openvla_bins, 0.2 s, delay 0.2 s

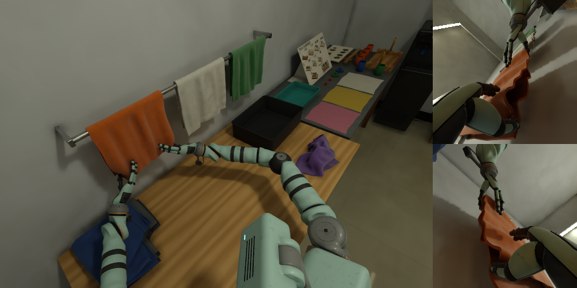R -203 0 911, -90 -37 23, -31 17 -94, 68, tips 16 28 105, 20 106 95, 3 110 100. L -354 113 804, -51 -69 51, -73 67 17, 68, tips 16 -28 105, 20 -107 95, 3 -110 100. Base. Camera 1644, -9 -73 -68

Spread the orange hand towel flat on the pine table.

128 128 128 128 128 128 215 128 128 128 128 128 128 128 128 128 128 128 128 128 128 128 138 128 128 128 128 134 131 128 133 130 128 128 128
